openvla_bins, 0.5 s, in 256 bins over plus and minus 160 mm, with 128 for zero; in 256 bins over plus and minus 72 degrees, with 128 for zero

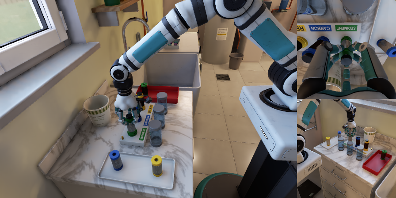R -86 93 780, 7 81 59, -91 29 -30, 32, tips 0 -23 145, 22 -8 146, 14 20 145, -14 21 146, -24 -8 146. Base. Camera 650, -8 -81 -59

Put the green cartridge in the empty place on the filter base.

125 121 123 128 128 128 58 128 108 139 155 119 147 144 150 146 112 151 147 101 119 146 128 128 128
